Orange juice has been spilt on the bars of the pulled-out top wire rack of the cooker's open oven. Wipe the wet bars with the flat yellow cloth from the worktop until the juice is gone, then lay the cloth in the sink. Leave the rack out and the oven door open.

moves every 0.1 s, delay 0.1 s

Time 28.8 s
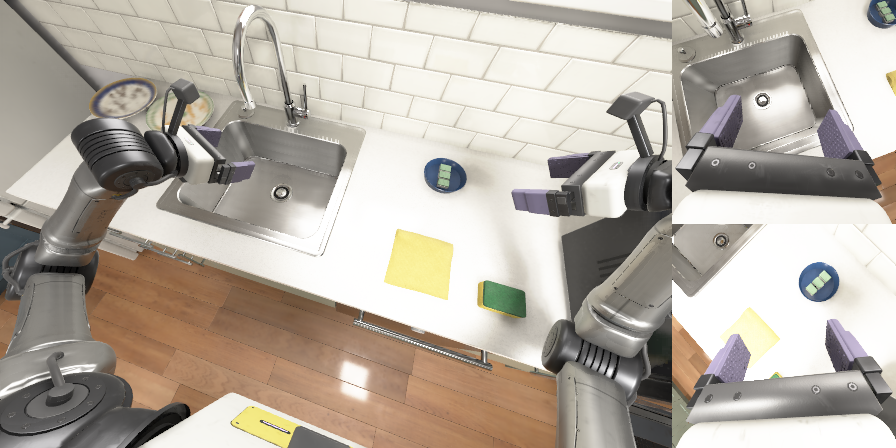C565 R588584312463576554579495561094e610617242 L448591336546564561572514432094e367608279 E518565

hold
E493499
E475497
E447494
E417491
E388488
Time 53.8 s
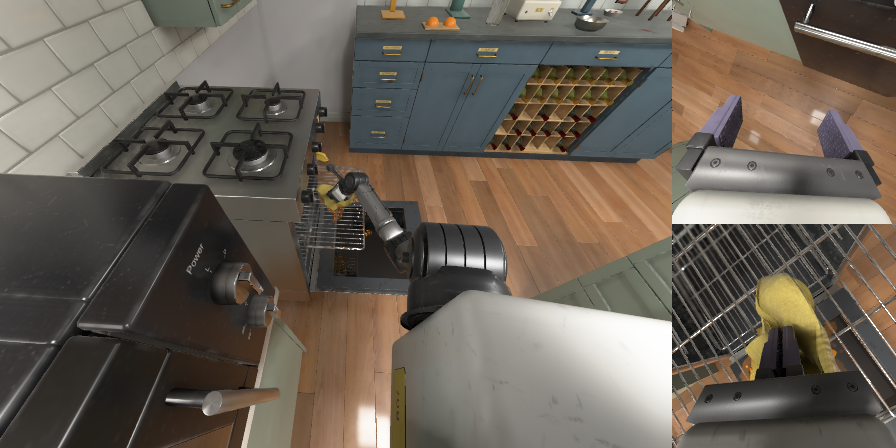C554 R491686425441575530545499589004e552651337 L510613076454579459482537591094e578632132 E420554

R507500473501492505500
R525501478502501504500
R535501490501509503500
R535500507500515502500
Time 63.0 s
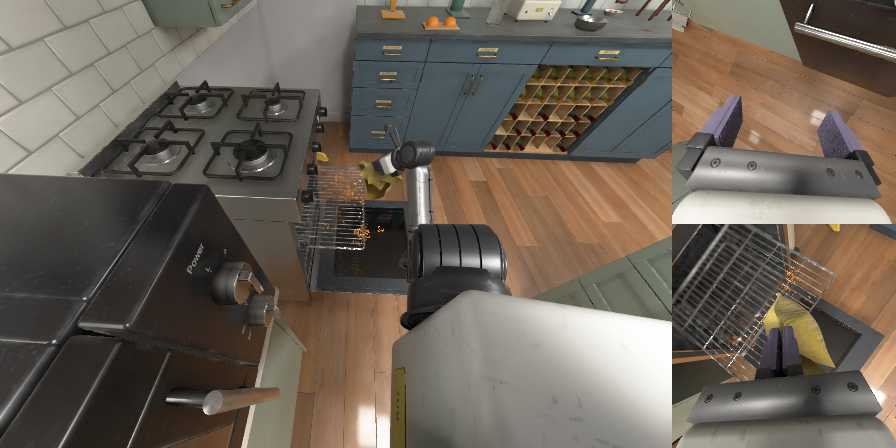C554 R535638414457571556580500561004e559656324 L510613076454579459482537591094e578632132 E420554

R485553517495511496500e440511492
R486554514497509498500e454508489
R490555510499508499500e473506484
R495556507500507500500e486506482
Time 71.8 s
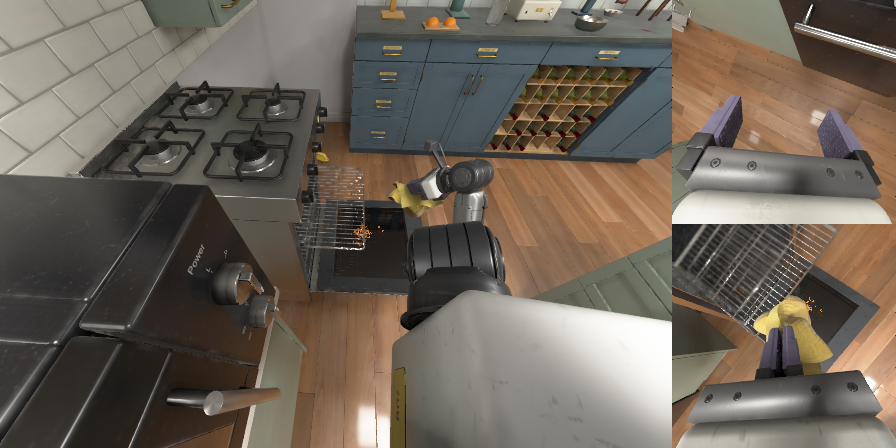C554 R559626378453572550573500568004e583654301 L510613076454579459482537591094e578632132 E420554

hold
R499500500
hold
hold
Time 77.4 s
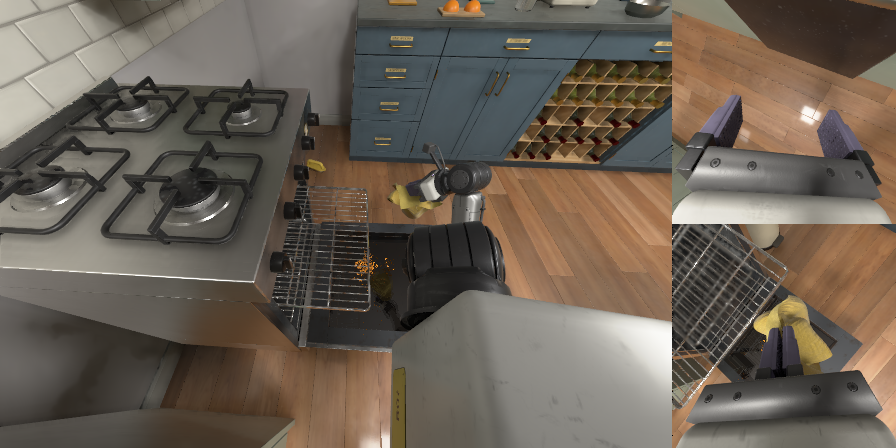C554 R558628378453573550573500568004e582656300 L510615076454579459482537591094e578634133 E420554

R500507500e503511504 L500507500e500510496
hold
hold
hold
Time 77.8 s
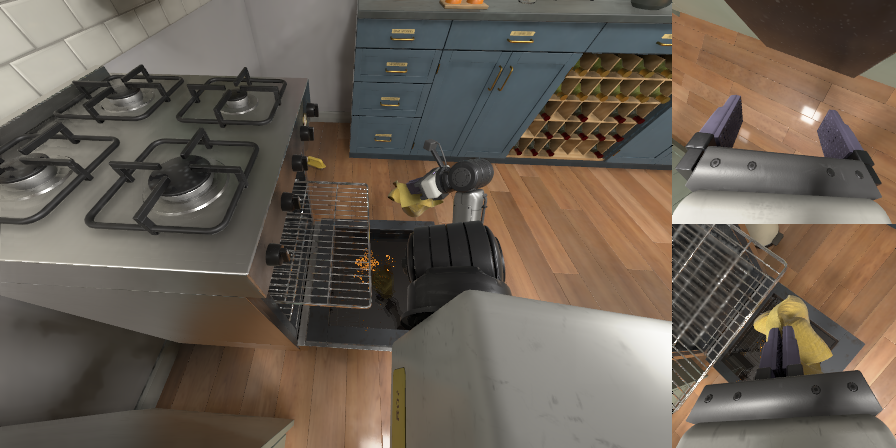C554 R558626378453572550573500568004e583654301 L510612076454579459482537591094e578632132 E420554

hold
hold
hold
hold
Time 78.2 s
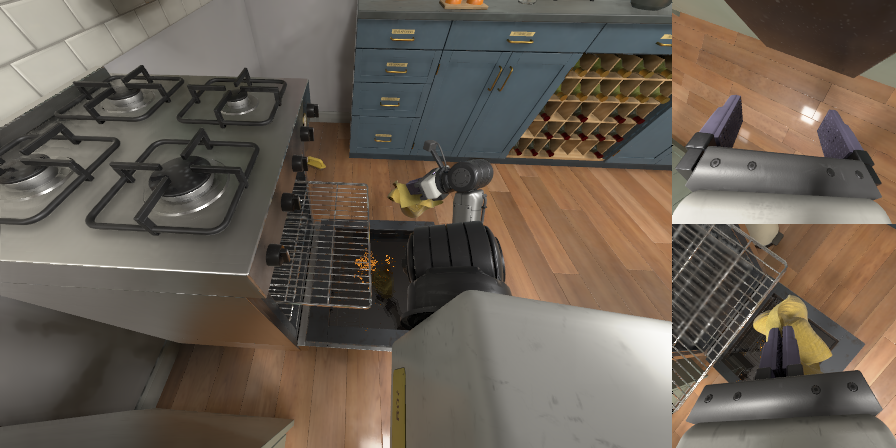C554 R558626378453572550573500568004e583654301 L510613076454579459482537591094e578632132 E420554

hold
hold
hold
Re505498498
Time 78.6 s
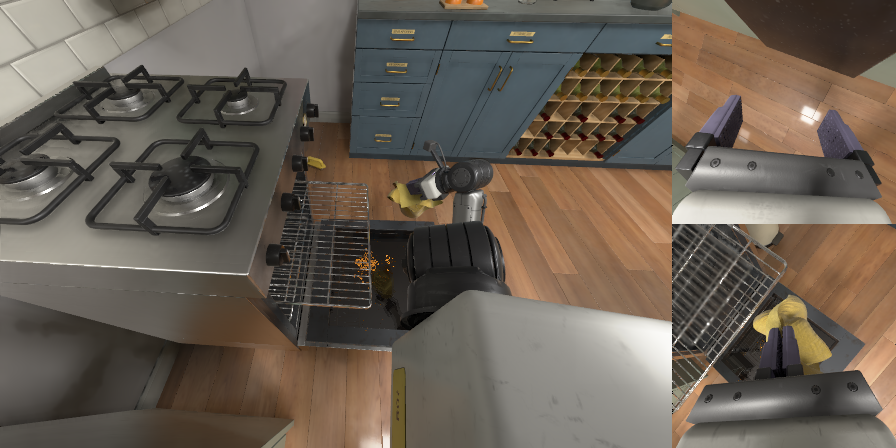C554 R558626378453572550573500568004e583654301 L510613076454579459482537591094e578632132 E420554

Re516492493
R501500500e525487489
Re528484488
Re528482488
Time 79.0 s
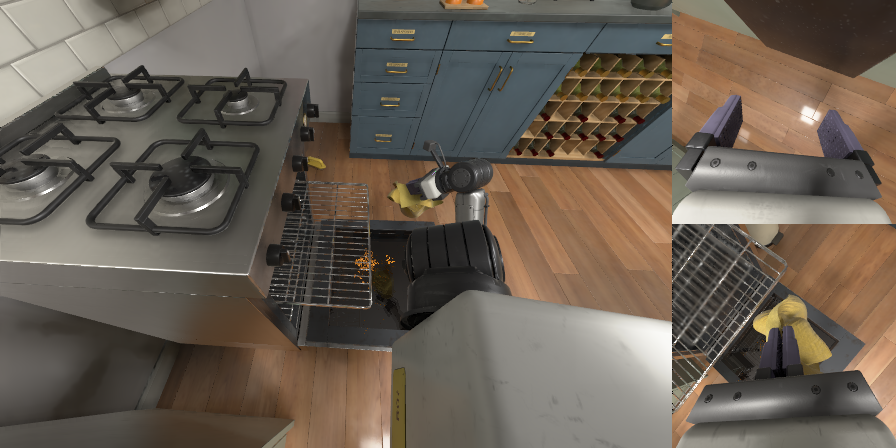C554 R558626378453573550573500568004e592649297 L510613076454579459482537591094e578632132 E420554

R500501500e525483488
R502511498e512492483
R505524495
R508538492499499499500
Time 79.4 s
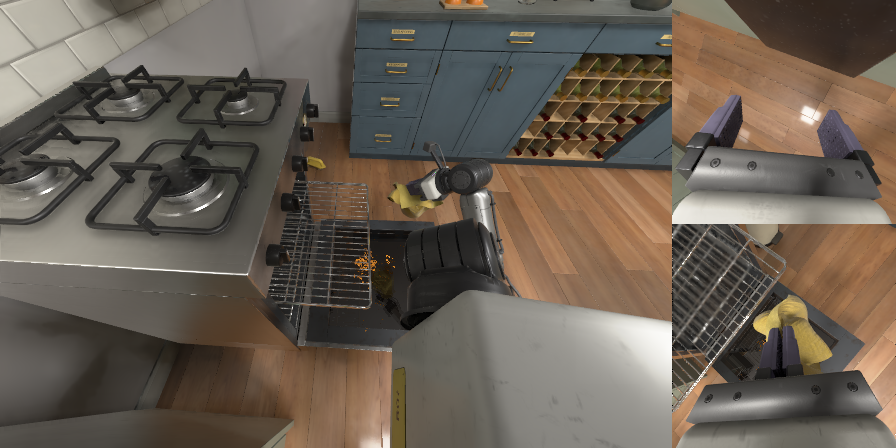C554 R559629378453573550573500568004e597646290 L510613076454579459482537591094e578632132 E420554

R509548490497499497500
R508553491497499497500
R506554492497499497500
R502554492498498497500
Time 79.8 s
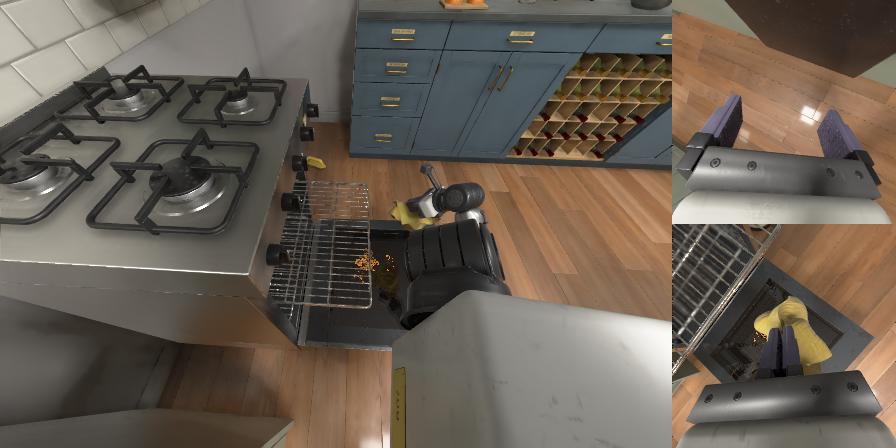C554 R562649374454576547572500569004e591649278 L510613076454579459482537591094e578632132 E420554

R498554492499498498500
R495554492499497500500e487504480
R493554492500496500500e490502484
R491553492500495500500e491503489
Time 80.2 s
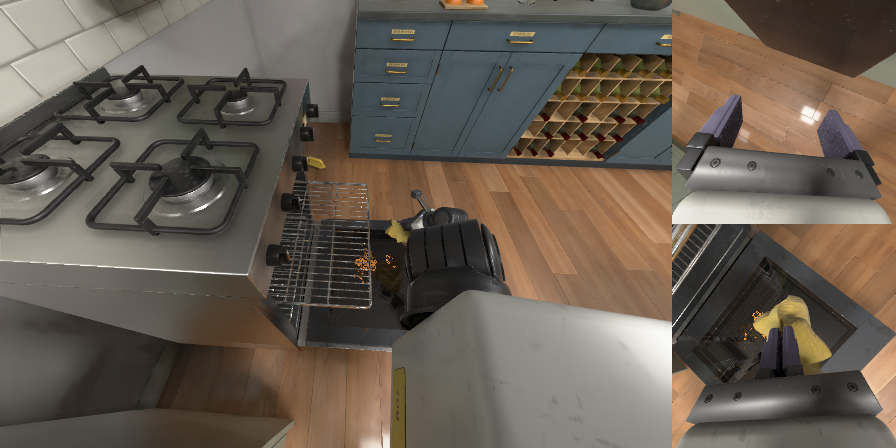C554 R561673371454577544569501572004e585651269 L510613076454579459482537591094e578632132 E420554

R487552493500495500500e499500494
R484551494500495499500e499500499
R483551494499495498500e491505502
R479550494498495498500
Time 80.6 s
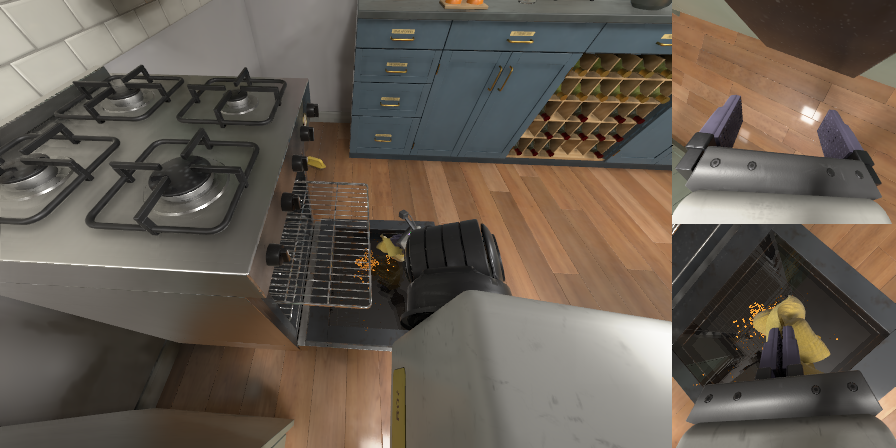C554 R556695368451578540564500577004e582652268 L510613076454579459482537591094e578632132 E420554

R476549495497495497500
R477547497497496496500
R480544498497497495500
R485536498498498496500
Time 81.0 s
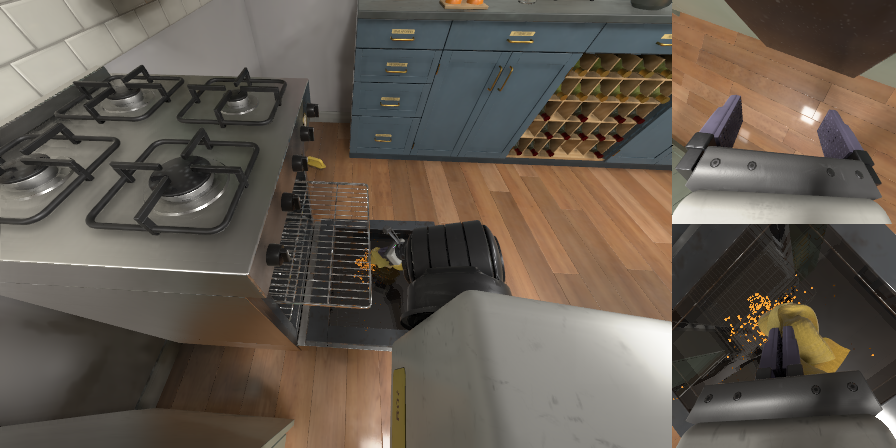C554 R546715366452581534559500581004e575657273 L510613076454579459482537591094e578632132 E420554

R491528499498499497500
R495522500498500498500 L500500500
R497517500498500498500
R499510500
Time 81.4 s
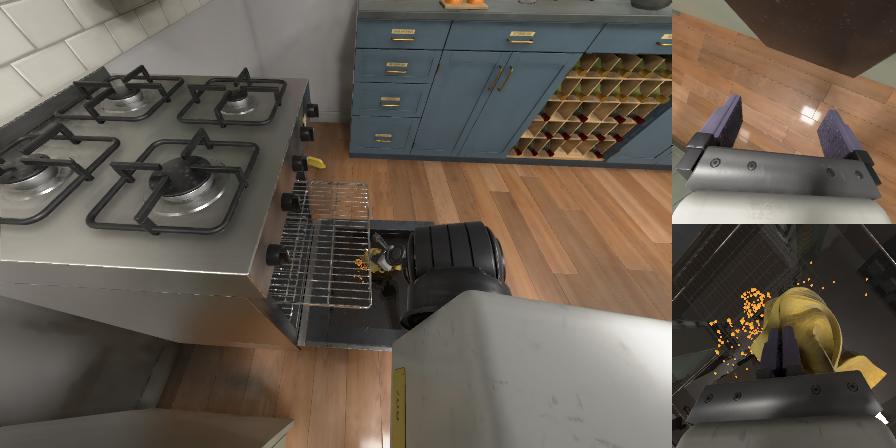C554 R542727366455584531558500582004e571659276 L510613076454579459482537591094e578632132 E420554

hold
hold
hold
hold
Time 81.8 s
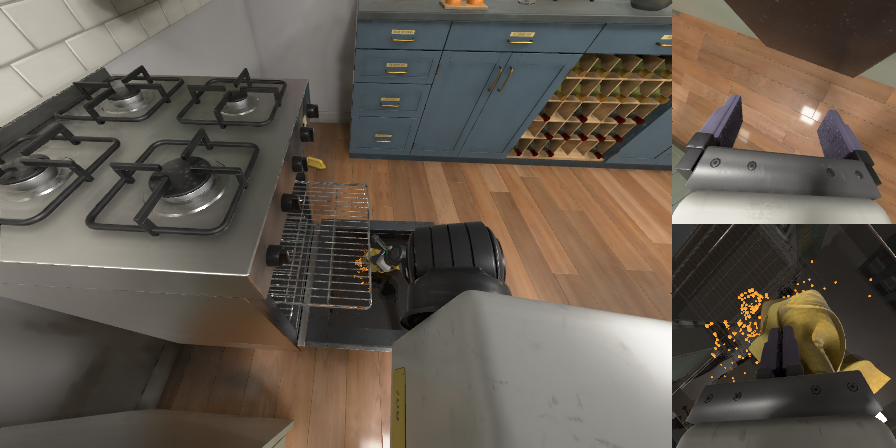C554 R542727366456584531558500582004e571659276 L510613076454579459482537591094e578632132 E420554

hold
R487505498500498500500
R474503498500496500500
R461503498500494501500
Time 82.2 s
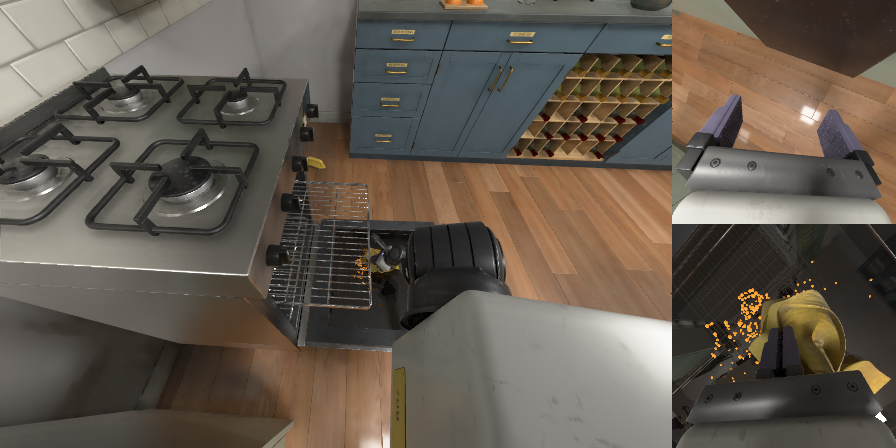C554 R539727366455584531556499583004e569660276 L510613076454579459482537591094e577632132 E420554

R457503499500492502500
R456503501501490503500
R461503504501489503500
R472503515501489503500
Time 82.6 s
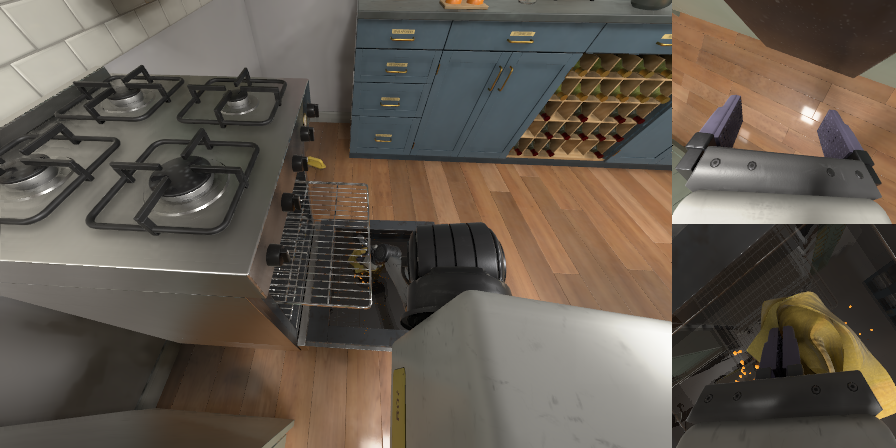C554 R523727367450582526546500589004e563662281 L510613076454579459482537591094e578632132 E420554

R487502526501490503500
R505501531500492503500
R520501529500493502500
R533501519500495501500
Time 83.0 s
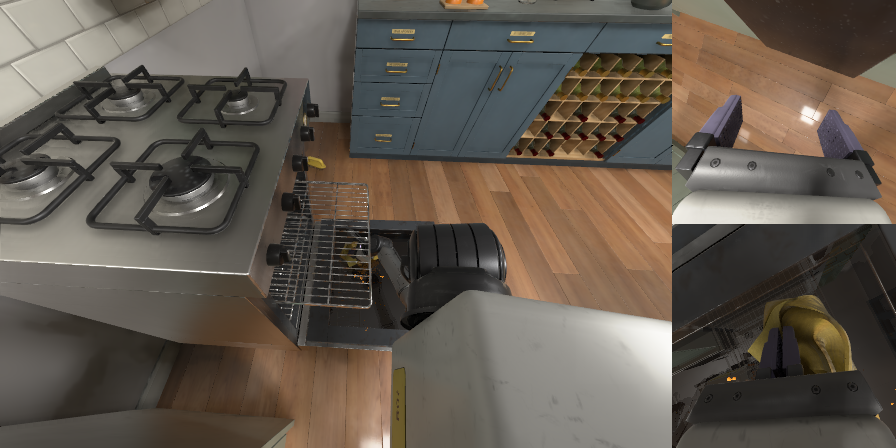C554 R519727377443580520534500594004e566662295 L510613076454579459482537591094e578632132 E420554

R539500506500496500500
R538500491500497499500
R532501479500497500500
R518501469500497500500
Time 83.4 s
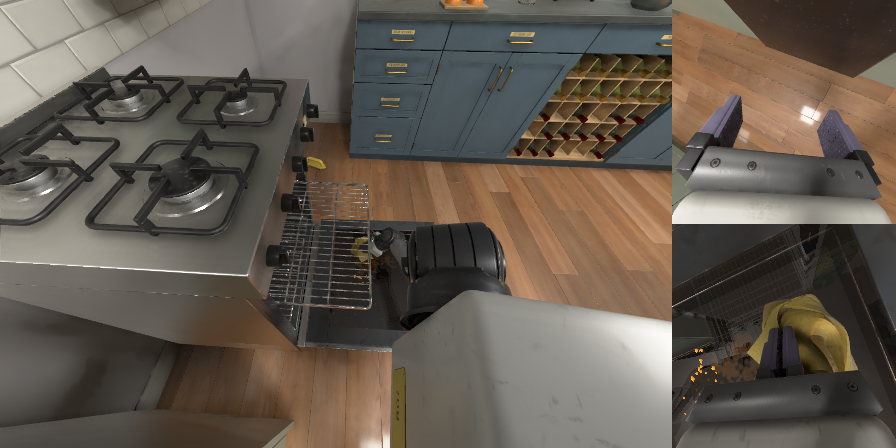C554 R533727379442580517528500596004e573659295 L510613076454579459482537591094e578632132 E420554

R504501462
R489502462499498500500
R477502466
R468503474500498501500
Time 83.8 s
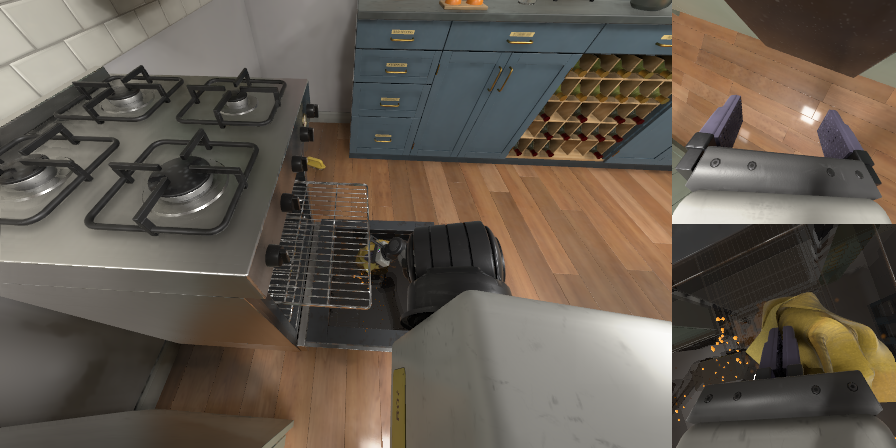C554 R534727365442580516526500597004e574658282 L510613076454579459482537591094e578632132 E420554

R463503480
R464503479
R470503474499499500500
R486502467
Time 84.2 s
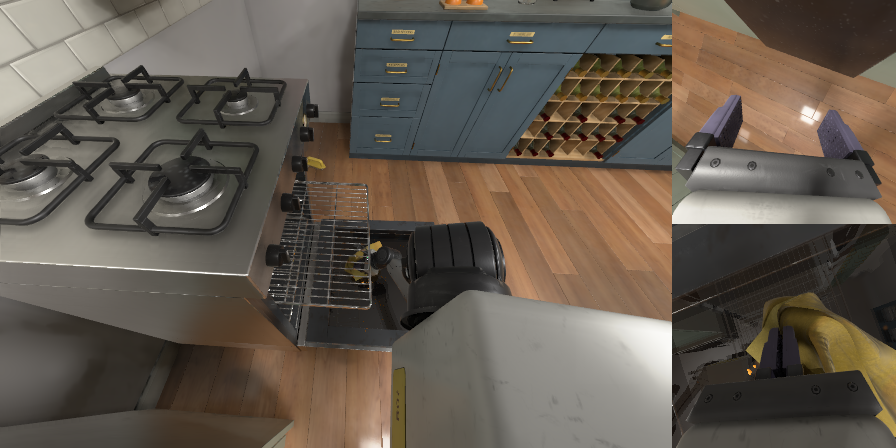C554 R520727356441580515524499597004e568660275 L510613076454579459482537591094e578632132 E420554

R506501465e514491476
R524501471e533484485
R536500481e542481495
R542500493e537483501
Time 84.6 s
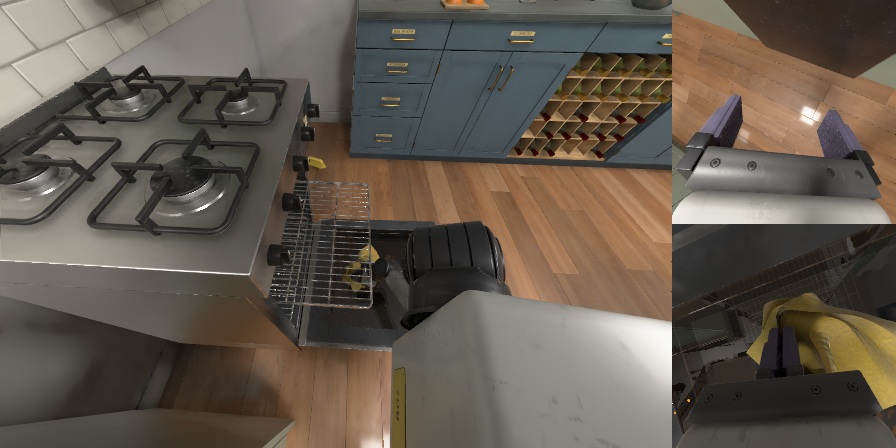C554 R523727345441580515524500597004e578655269 L510613076454579459482537591094e578632132 E420554

R542500501500499501500
R540500506
R540500509
R541500512
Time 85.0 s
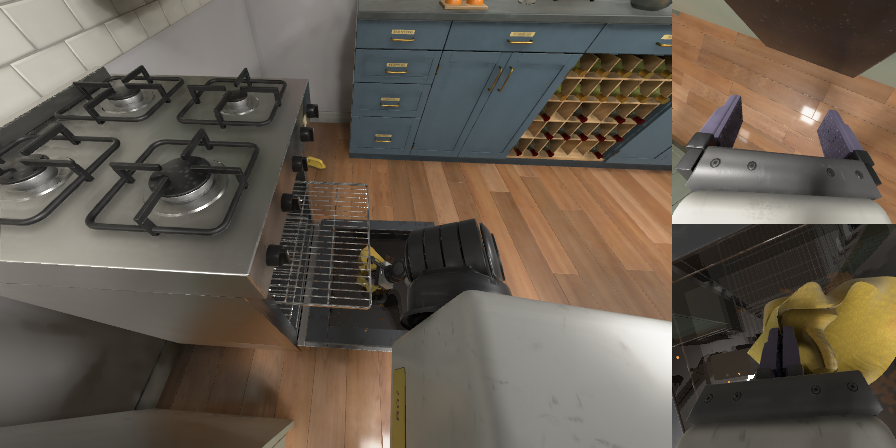C554 R539727345440579514523500597004e588650271 L510613076454579459482537591094e578632132 E420554

R540500515500501500500
R538500520
R533500524
R525500530
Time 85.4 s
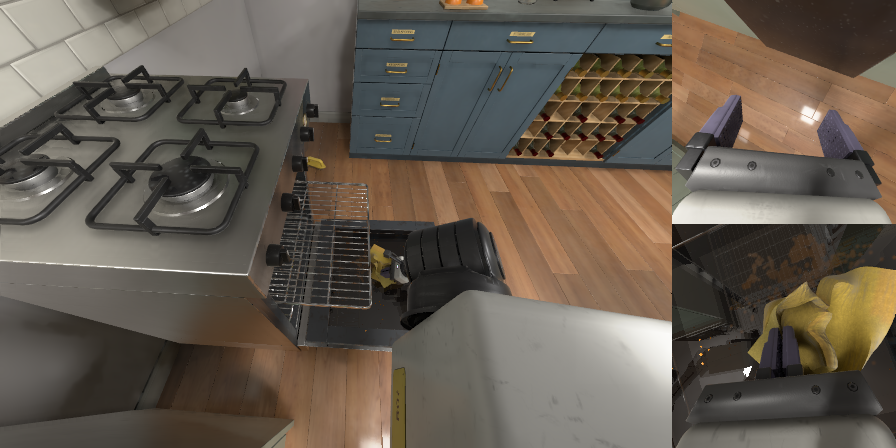C554 R554726352440579515524500597004e594647278 L510613076454579459482537591094e578632132 E420554

R517500536
R509500540500501500500
R502497540
R498486535
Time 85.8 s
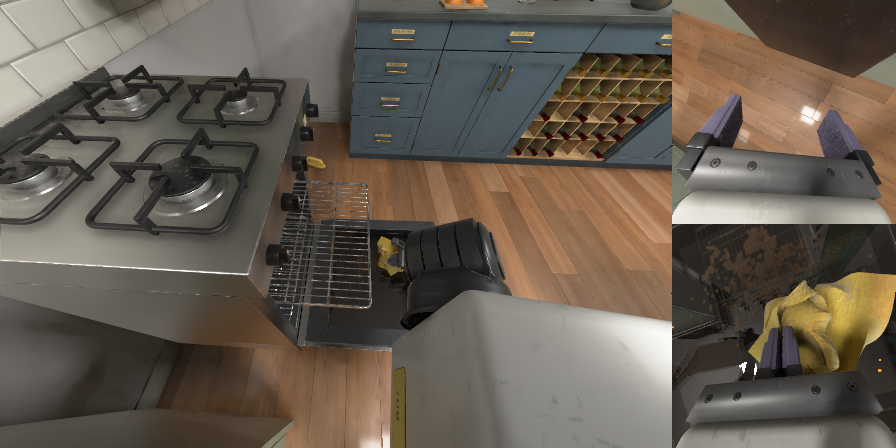C554 R561726367440579515524500597004e594648292 L510613076454579459482537591094e578632132 E420554

R499473528
R503458518
R506448510e517487495
R508444506e517487492
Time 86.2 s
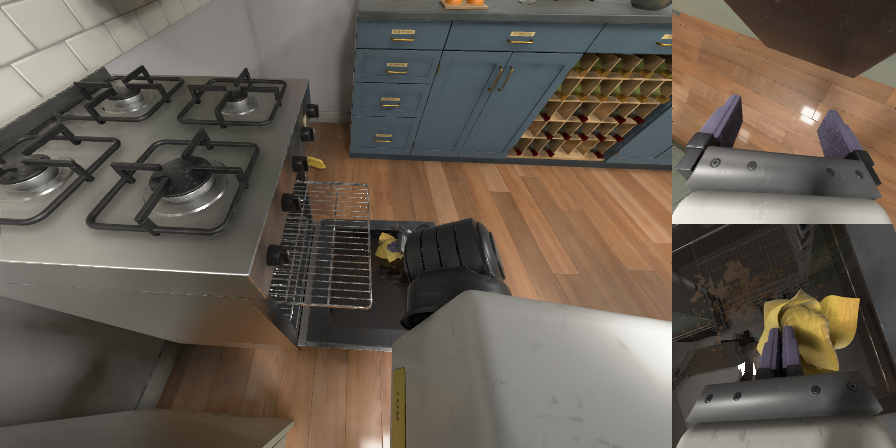C554 R561713377441579515524500597004e599644295 L510613076454579459482537591094e578632132 E420554

R507443504500500501500
R507442505
R507442505500500501500
R506443506500500502500
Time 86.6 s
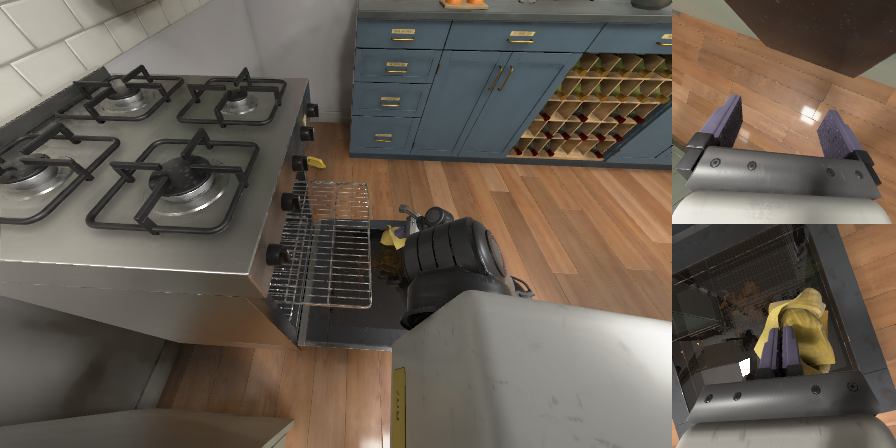C554 R564688380440579515525500597004e608636294 L510613076454579459482537591094e578632132 E420554

R504443507
R502443508e510487508
R500442509500500502500e504493510
R499443510e501497513
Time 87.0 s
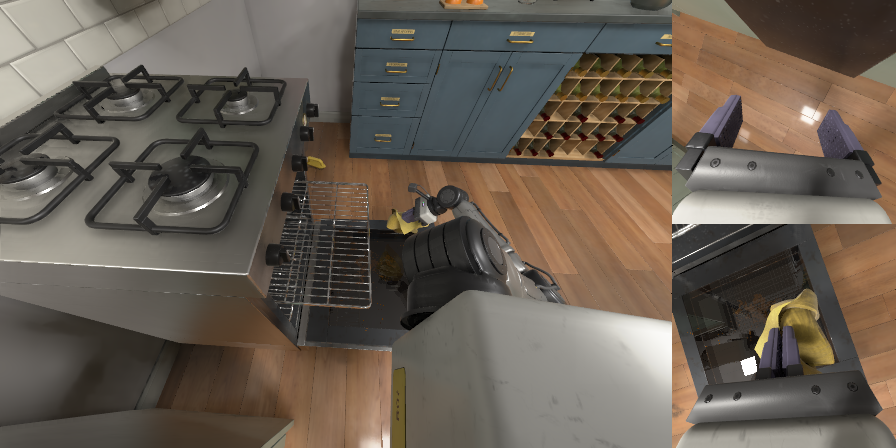C554 R566664383439578516525500597004e612630296 L510613076454579459482537591094e578632132 E420554

R498444511501500502500e498500517
R497444511501499502500e497500522
R497444511500499502500e502492524
R497446511500500502500e505486525
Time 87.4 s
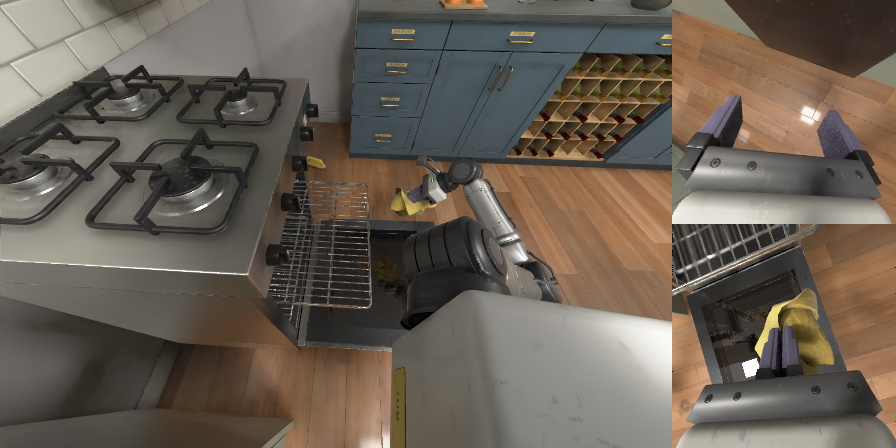C554 R565640387437576516525500597004e613628305 L510613076454579459482537591094e578632132 E420554

R497452511501500502500e498493526
R498465508e494499521
R498477505500500502500
R499489501
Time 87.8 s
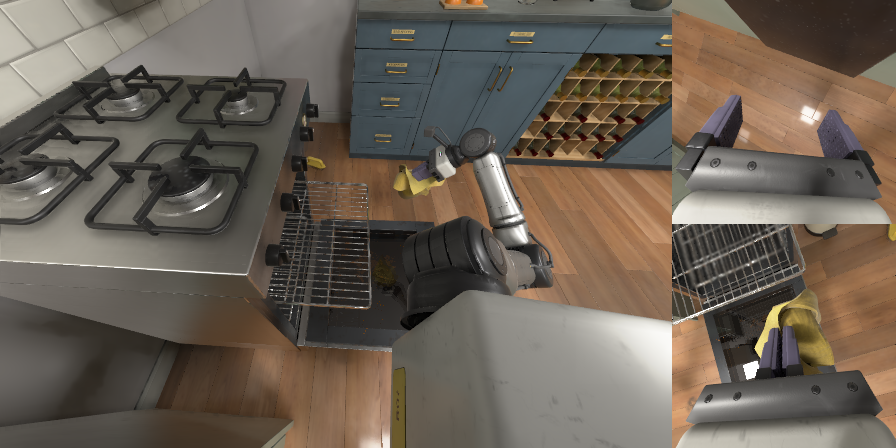C554 R564622391436575517525500597004e612626313 L510613076454579459482537591094e578632132 E420554

R500497500
hold
hold
hold
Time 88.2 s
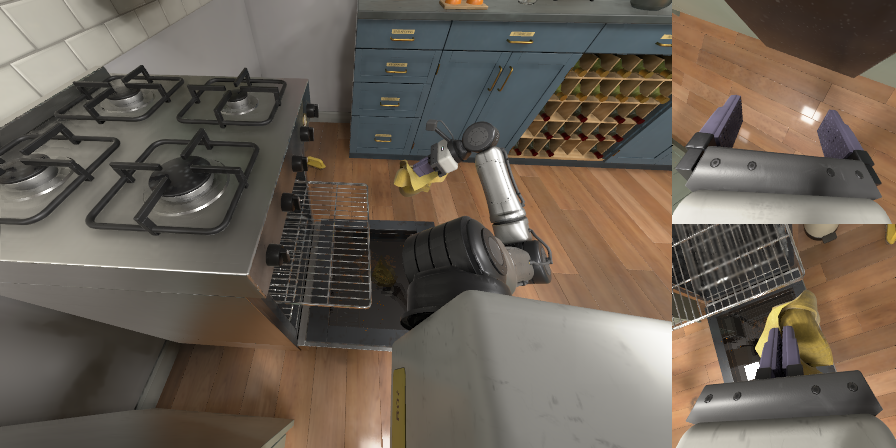C554 R564620391435574517525500597004e612626314 L510613076454579459482537591094e578632132 E420554

hold
hold
hold
hold
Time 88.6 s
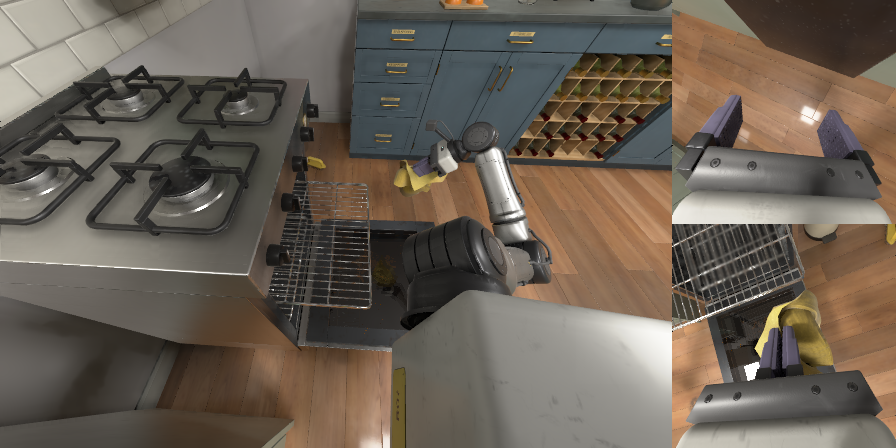C554 R564621391435574517525500597004e612626314 L510613076454579459482537591094e578632132 E420554

hold
hold
hold
hold
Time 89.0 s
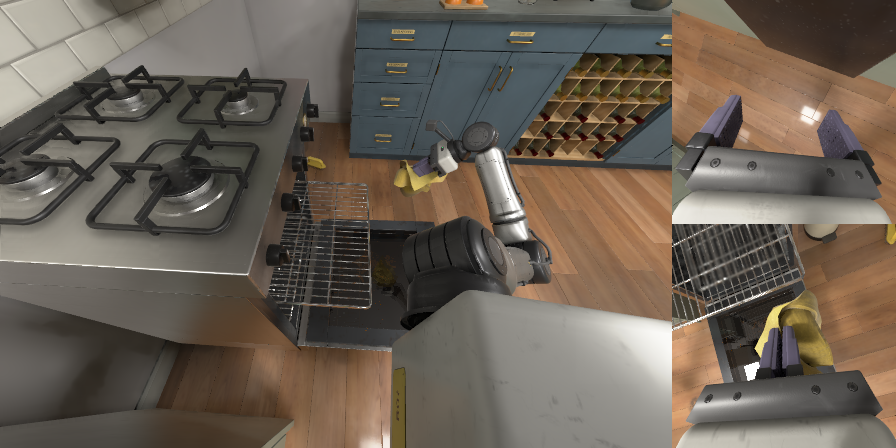C554 R564621391435574517525500597004e612626314 L510613076454579459482537591094e578632132 E420554

hold
hold
hold
R500499500 L500499500
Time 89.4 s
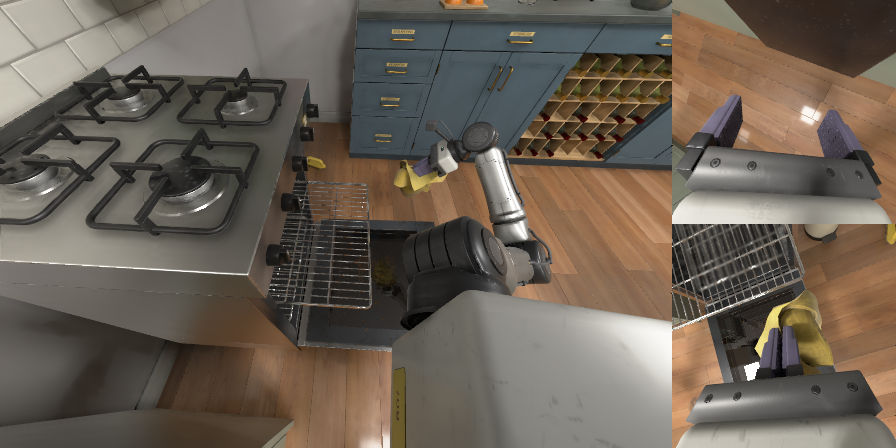C554 R564621391435574517525500597004e612626314 L510613076454579459482537591094e578632132 E420554

R500497500 L500497500
R500493500e500493501 L500494500e500494500
R500490500e500489500 L500490500e500490501
R500487500e500486500 L500487500e500486502
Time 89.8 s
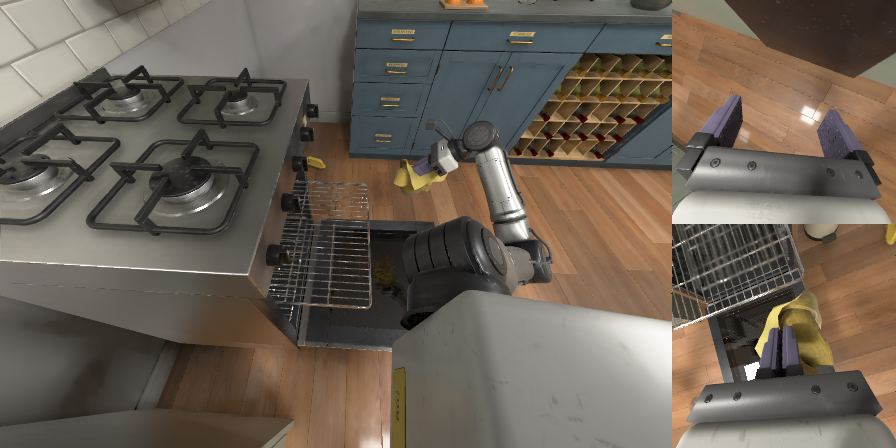C554 R564620391435574517525500597004e612625314 L510612076454579459482537591094e578631132 E420554

R500484500e500484500 L500485500e500484501
R500480500e500480500 L500481500e500480500
R500478500e500478501 L500477500e500478499
R500475500e501476502 L500474500e500476497
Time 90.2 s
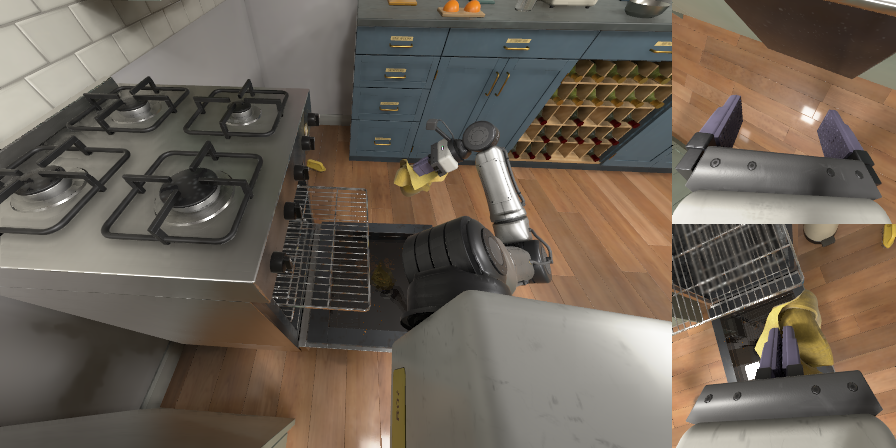C554 R564620391435574517525500597004e612624314 L510612076454579459482537591094e578631132 E420554

R500474500e501477502 L500475500e501476497
R500476500e501478502 L500477500e501477498
R500479500e500479501 L500479500e500479499
R500480500e500479500 L500479500e499480500
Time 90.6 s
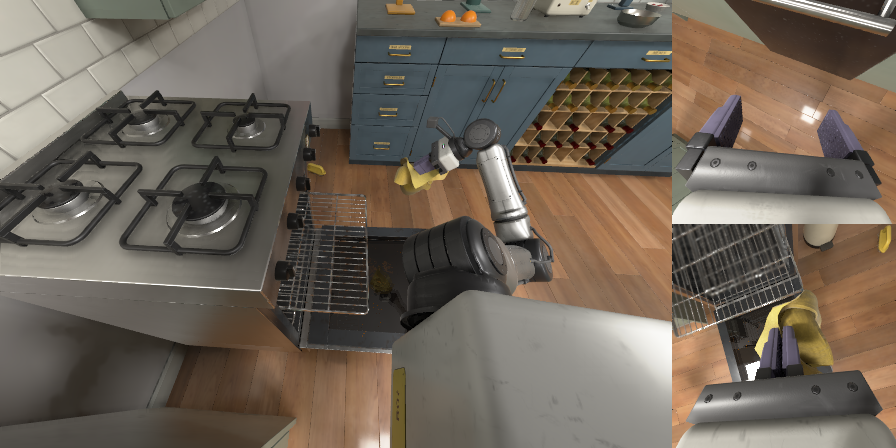C554 R564618391435574517525500597004e613623315 L510611076454579459482537591094e578630131 E420554

R500479500e500479500 L500479500e500479501
R500479500e500479500 L500479500e500479501
R500480500e499479500 L500480500e500480501
R500479500e500479500 L500480500e500479501
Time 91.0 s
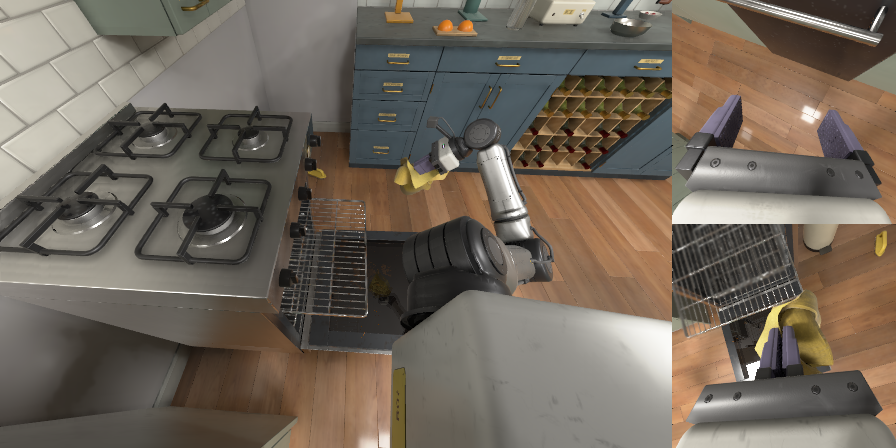C554 R564618391435574517525500597004e613623315 L510611076454579459482537591094e578630131 E420554

R500480500e500479500 L500480500e500479501
R500478500e500478500 L500478500e500479500
R500479500e500479500 L500479500e500479500
R500479500e500479500 L500480500e500479501
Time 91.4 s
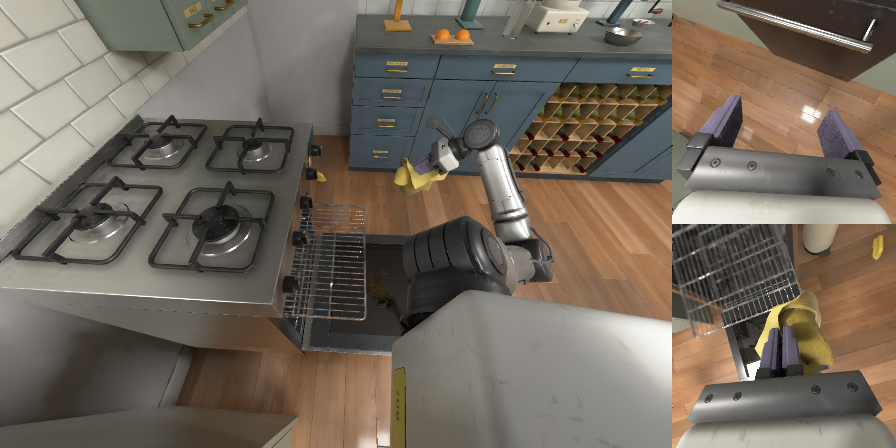C554 R564619391435574517525500597004e613624315 L510611076454579459482537591094e578630131 E420554

R500479500e500479500 L500479501e500479500
R500478500e500479500 L500478501e500479500
R500479500e500479500 L500479500e500479500
R500480500e500479500 L500480499e500479500
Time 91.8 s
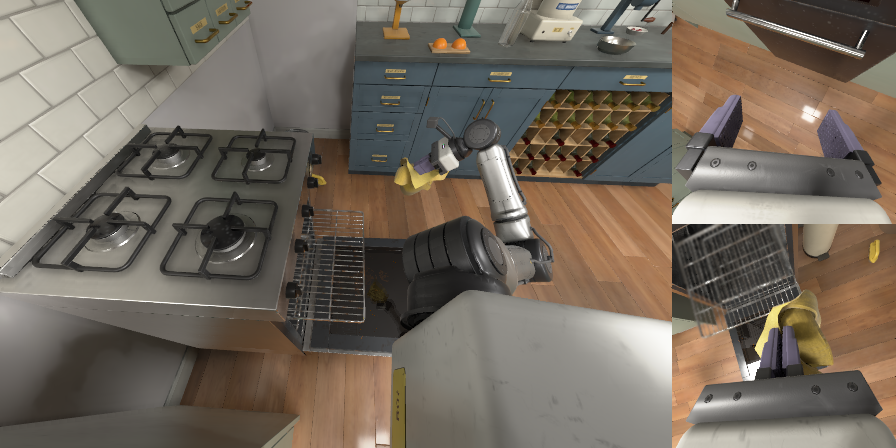C554 R564619391435574517525500597004e613623315 L510611076454579459482537591094e578630131 E420554

R500480500e500480500 L500480500e500480500
R500480500e500480500 L500480500e500480500
R500480500e500480500 L500480500e500480500
R500480500e500480500 L500480500e500480500
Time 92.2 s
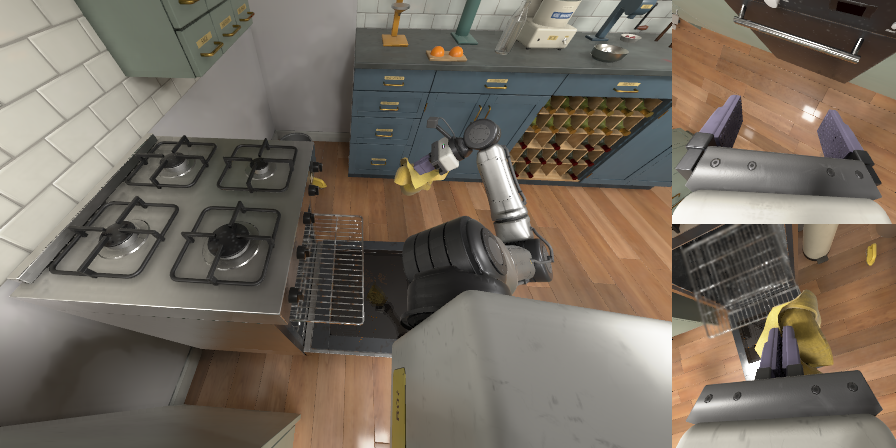C554 R564619391435574517525500597004e613624315 L510611076454579459482537591094e578630131 E420554

R500480500e500480500 L500480500e500480501
R500479500e500479500 L500479500e500479500
R500479500e500479500 L500479500e500479501
R500479500e500479500 L500479500e500479500
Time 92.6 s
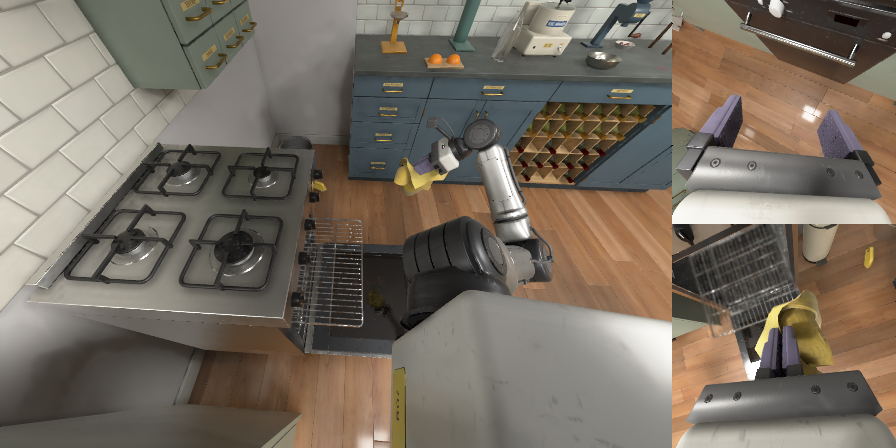C554 R564619391435574517525500597004e613624315 L510611076454579459482537591094e578630131 E420554

R500479500e500479500 L500479500e500479500
R500479500e500479500 L500479500e500479500
R500479500e500479500 L500479500e500479500
R500480500e500479500 L500480500e500480501
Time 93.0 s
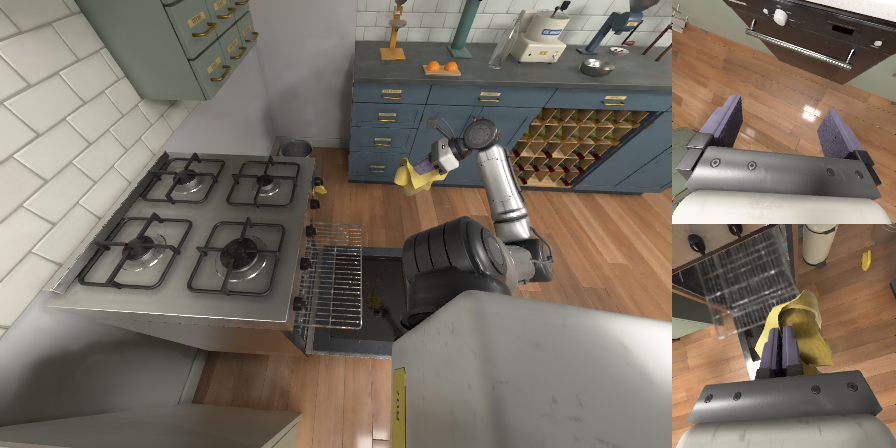C554 R564619391435574517525500597004e613624315 L510611076454579459482537591094e578630131 E420554

R500479500e500479500 L500479500e500479500
R500479500e500479500 L500479500e500479500
R500478500e500479501 L500479500e500479500
R500479500e500479501 L500479500e500479500
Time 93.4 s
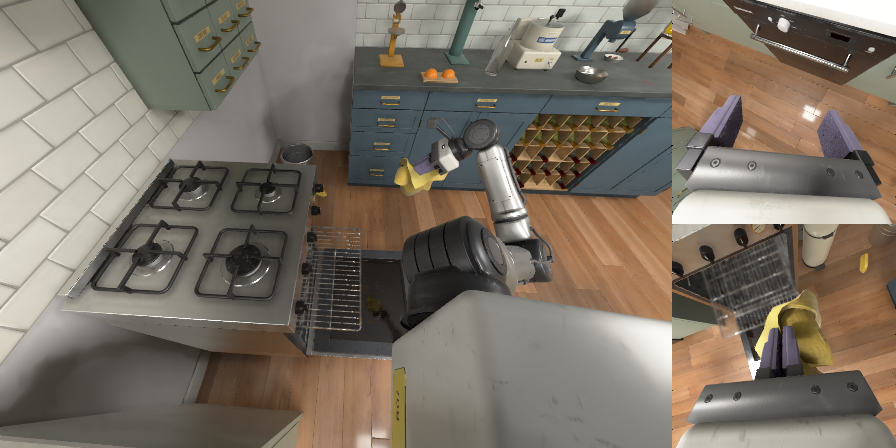C554 R564619391435574517525500597004e613624315 L510611076454579459482537591094e578630131 E420554

R500479500e500479500 L500479500e500479500
R500480500e500479500 L500480500e500479501
R500481500e499480499 L500482500e500481502
R500484500e499482498 L500485500e499483504
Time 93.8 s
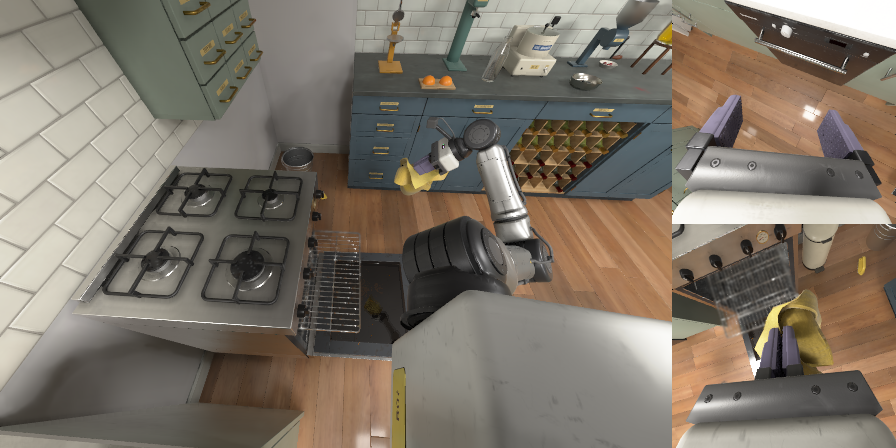C554 R564619391435574517525500597004e612624315 L510611076454579459482537591094e578630131 E420554

R500488500e499485498 L500488500e499486504
R500491500e499490499 L500491500e500490502
R500495500 L500494500
hold
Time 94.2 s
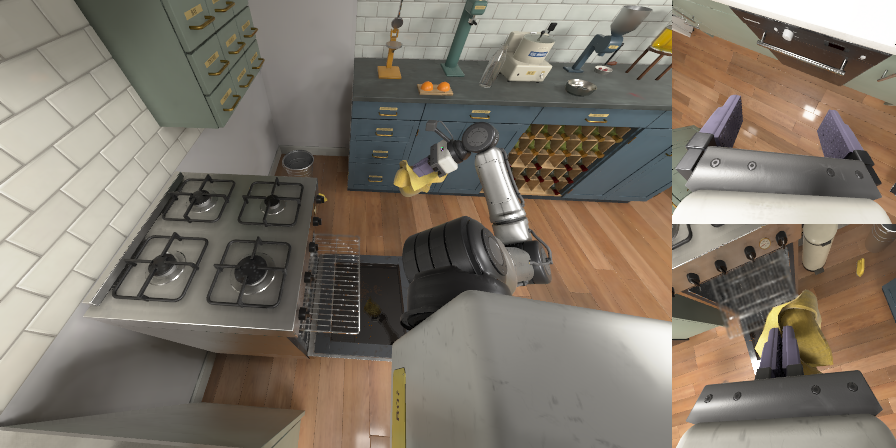C554 R564621391435574517525500597004e612626314 L510613076454579459482537591094e578632132 E420554

hold
hold
hold
E504500
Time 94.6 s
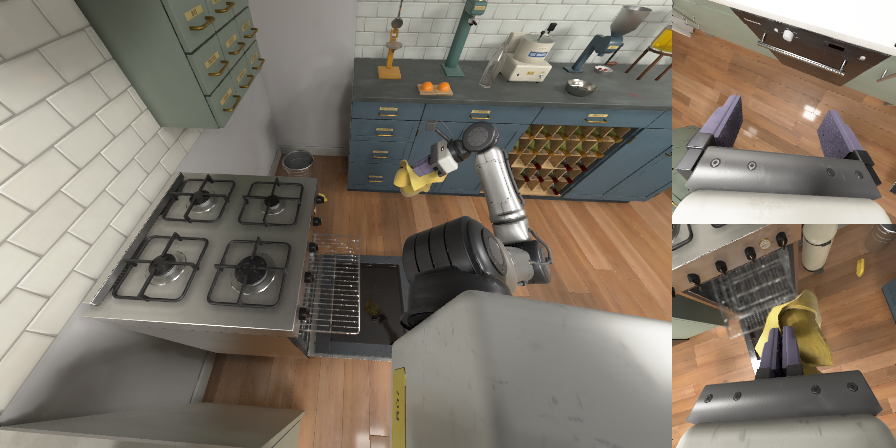C554 R564620391435574517525500597004e612626314 L510613076454579459482537591094e578632132 E420554

E520501
E547502
E579503
E610504
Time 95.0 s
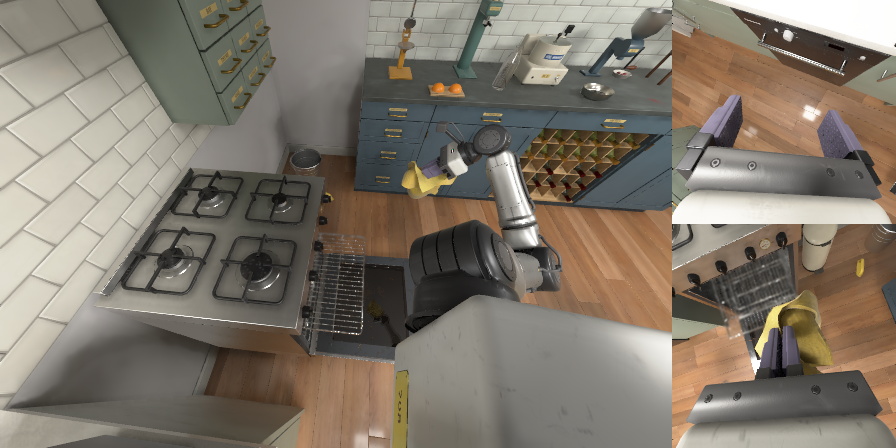C555 R580620383437574523535500594004e620626302 L493613076450579464492537593094e566632124 E426555

E635504
E653505
E662505
E661506
